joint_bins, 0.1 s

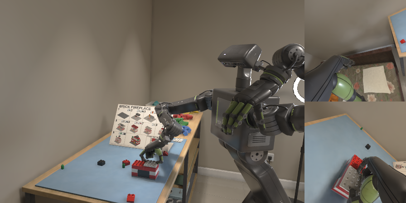R joints 68 40 -93 127 32 -103 113, 403 -151 880, 1 -1 -100, 89 -46 1, 30, tips 16 16 108, 16 78 108, 7 45 64, -10 42 58, -22 41 52. L joints 59 118 -19 123 115 -81 20, 276 403 1228, 0 0 -100, -100 0 0, 96, tips 15 12 123, 21 -106 124, 4 -106 125, -13 -107 122, -28 -104 102. Torso joints 438. Base. Camera 677 973 1410, -23 -96 -18, -97 23 3

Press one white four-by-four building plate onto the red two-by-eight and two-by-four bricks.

128 128 128 128 128 128 128 39 128 128 128 128 128 128 128 128 128 128 128 128 128 128 128 128 128 128 128 128 128 128 255 128 128 128 128 128 128 128 128 128 128 128 128 128 128 128 128 128 128 128
